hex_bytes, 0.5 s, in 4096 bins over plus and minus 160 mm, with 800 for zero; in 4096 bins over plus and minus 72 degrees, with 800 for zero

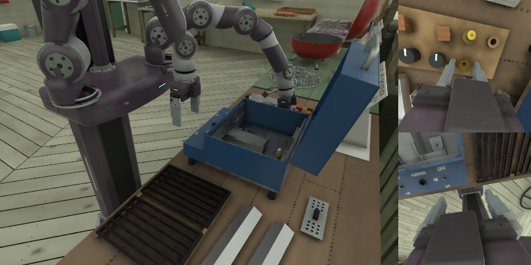R -42 387 670, 0 100 0, -53 0 -85, 94. L 403 558 924, 22 97 -14, -53 0 -85, 44. Base. Camera 594, 0 56 83, 100 0 0

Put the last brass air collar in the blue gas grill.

8008008008008008000007EA806874800800800888800800800
